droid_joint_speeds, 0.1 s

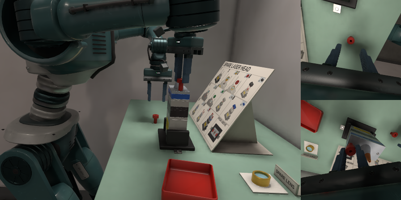R joints 96 24 -81 110 -81 99 -127, 377 -45 221, 1 0 -100, -55 84 0, 24. L joints 108 50 -117 135 -91 72 -7, 312 170 107, 1 -1 -100, -100 0 -1, 48. Torso joints 421. Base. Camera 276 -717 304, 1 97 -22, 100 0 5

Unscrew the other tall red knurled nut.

[-0.08, -0.04, 0.09, 0.00, -0.07, 0.11, -1.89, 0.87, 0.00, 0.00, 0.00, 0.00, 0.00, 0.00, 0.00, 0.57, 0.000, 0.000, 0.000, 0.00]
